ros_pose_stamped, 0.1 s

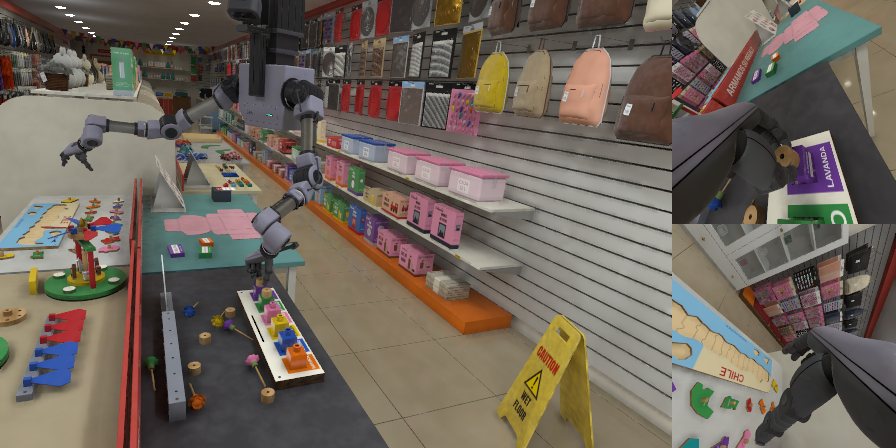R 541 -698 328, -35 -46 -82, 62 -77 16, 96, tips 15 -12 123, 26 105 124, 5 106 125, -16 106 122, -40 102 103. L 389 379 88, 0 0 -100, 14 99 0, 25, tips 15 -28 124, 22 -67 125, 5 -68 125, -12 -43 56, -28 -40 51. Base. Camera 1375 1457 745, -76 -59 -28, -63 77 8
right_pose: {position: {x: 0.5415, y: -0.6979, z: 0.3284}, orientation: {x: 0.906, y: 0.295, z: -0.250, w: 0.171}}
right_gripper: {position: 0.0960}
right_thumb: {thumb_x: 0.0150, thumb_y: -0.0120, thumb_z: 0.1231}
right_index: {index_x: 0.0259, index_y: 0.1054, index_z: 0.1244}
right_middle: {middle_x: 0.0050, middle_y: 0.1063, middle_z: 0.1253}
right_ring: {ring_x: -0.0161, ring_y: 0.1062, ring_z: 0.1217}
right_little: {little_x: -0.0397, little_y: 0.1020, little_z: 0.1032}
left_pose: {position: {x: 0.3885, y: 0.3792, z: 0.0884}, orientation: {x: 0.071, y: 0.997, z: 0.000, w: 0.000}}
left_gripper: {position: 0.0245}
left_thumb: {thumb_x: 0.0147, thumb_y: -0.0276, thumb_z: 0.1237}
left_index: {index_x: 0.0222, index_y: -0.0666, index_z: 0.1246}
left_middle: {middle_x: 0.0050, middle_y: -0.0676, middle_z: 0.1245}
left_ring: {ring_x: -0.0117, ring_y: -0.0426, ring_z: 0.0560}
left_little: {little_x: -0.0277, little_y: -0.0397, little_z: 0.0510}
base: {forward: 0.0000, left: 0.0000, turn_left: 0.000}

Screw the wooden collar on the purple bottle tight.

right_pose: {position: {x: 0.5415, y: -0.6983, z: 0.3286}, orientation: {x: 0.906, y: 0.295, z: -0.250, w: 0.171}}
left_pose: {position: {x: 0.3885, y: 0.3792, z: 0.0884}, orientation: {x: 0.149, y: 0.989, z: 0.000, w: 0.001}}
left_gripper: {position: 0.0099}
left_thumb: {thumb_x: 0.0179, thumb_y: -0.0596, thumb_z: 0.1107}
left_index: {index_x: 0.0214, index_y: -0.0512, index_z: 0.1198}
left_middle: {middle_x: 0.0050, middle_y: -0.0505, middle_z: 0.1176}
left_ring: {ring_x: -0.0116, ring_y: -0.0426, ring_z: 0.0559}
left_little: {little_x: -0.0274, little_y: -0.0398, little_z: 0.0509}
